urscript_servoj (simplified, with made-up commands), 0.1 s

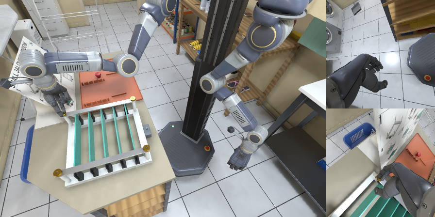R joints 1 57 29 52 -34 -102 86, 598 -338 1000, 19 42 -89, -33 -82 -46, 28, tips 15 26 125, 24 69 125, 6 69 125, -10 40 66, -21 39 59. L joints 87 -20 -9 85 10 -63 -82, 150 349 706, -42 0 -91, -91 0 42, 38, tips 15 -20 124, 21 -73 125, 4 -74 125, -12 -74 122, -28 -76 110. Torso joints 703. Base. Camera 678 265 1547, -51 -39 -77, -62 79 1
right: servoj([0.0133, 0.9962, 0.5062, 0.9050, -0.5984, -1.7884, 1.5078])
right: rq_move(181)
right: set_thumb([0.015, 0.026, 0.125])
right: set_index([0.024, 0.069, 0.125])
right: set_middle([0.006, 0.069, 0.125])
right: set_ring([-0.010, 0.040, 0.066])
right: set_little([-0.021, 0.039, 0.059])
left: servoj([1.5139, -0.3449, -0.1611, 1.4825, 0.1697, -1.1052, -1.4361])
left: rq_move(154)
left: set_thumb([0.015, -0.020, 0.124])
left: set_index([0.021, -0.073, 0.125])
left: set_middle([0.004, -0.074, 0.125])
left: set_ring([-0.012, -0.074, 0.122])
left: set_little([-0.028, -0.076, 0.110])
set_torso([0.703])
set_base([0.000, 0.000, 0.0000])

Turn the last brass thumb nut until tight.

right: servoj([0.0059, 1.0474, 0.5877, 0.7921, -0.6585, -1.8002, 1.9858])
right: rq_move(158)
right: set_index([0.025, 0.081, 0.126])
right: set_middle([0.006, 0.074, 0.127])
right: set_little([-0.021, 0.040, 0.058])
left: servoj([1.5131, -0.3466, -0.1649, 1.4856, 0.1661, -1.1056, -1.4303])
left: rq_move(153)
left: set_index([0.021, -0.074, 0.126])
